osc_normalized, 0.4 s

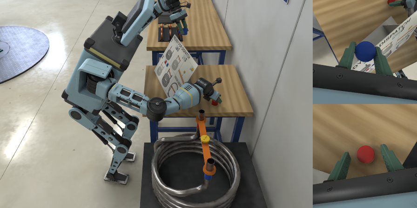R 690 8 41, 38 50 -78, 80 -60 0, 63. L 459 275 340, 43 -20 -88, -44 -90 0, 37. Base. Camera 598 -1258 1027, -16 75 -64, 98 19 -2

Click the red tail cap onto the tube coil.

[0.014, 0.018, -0.112, 0.000, 0.000, 0.000, -0.15, 0.000, 0.000, 0.000, 0.000, 0.000, 0.000, 0.51, 0.000, 0.000, 0.000]
